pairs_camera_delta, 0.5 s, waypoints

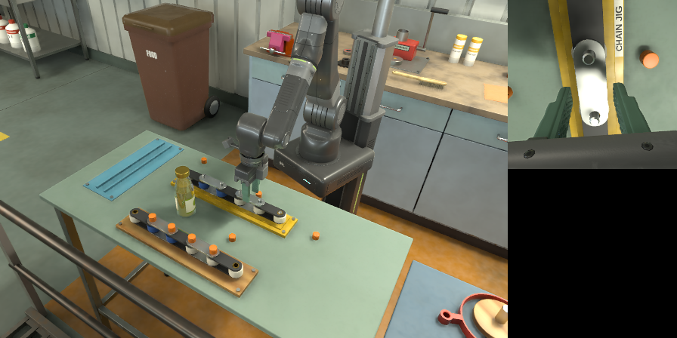R -9 72 1151, -3 79 61, 52 -51 69, 41. Base. Camera 1689, 3 -80 -61

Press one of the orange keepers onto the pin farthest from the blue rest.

position x=+88 y=+8 z=-54 rotation rx=+0.1 ry=+0.3 rz=+0.4 | base forward=+0 left=+0 turn_left=+0.0
